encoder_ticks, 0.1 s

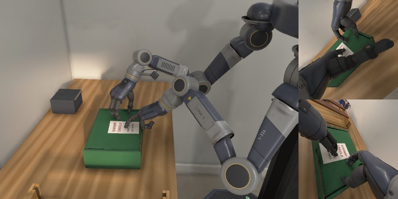R joints 4 44 -20 73 33 -81 -28, 596 -53 92, 1 1 -100, 68 74 2, 44, tips 15 20 124, 23 80 125, 6 78 125, -10 40 63, -21 39 58. L joints 25 37 -67 104 12 -86 39, 486 38 78, 2 0 -100, -98 19 -2, 96, tips 123 -11 37, 30 -133 108, 7 -135 116, -9 -33 67, -19 -34 62. Torso joints 544. Base. Camera 458 761 608, 4 -87 -48, -100 -5 2
2093,2548,1826,2881,2427,1125,1728,44,15,20,124,23,80,125,6,78,125,-10,40,63,-21,39,58,2327,2470,1289,3235,2182,1064,2497,96,123,-11,37,30,-133,108,7,-135,116,-9,-33,67,-19,-34,62,544,0,0,2048

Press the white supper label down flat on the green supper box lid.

2092,2548,1823,2872,2424,1120,1728,51,15,13,125,24,80,125,6,80,126,-10,41,65,-21,39,59,2323,2475,1293,3226,2199,1058,2491,93,124,-11,37,30,-135,106,5,-126,122,-9,-33,67,-19,-33,62,544,0,0,2048
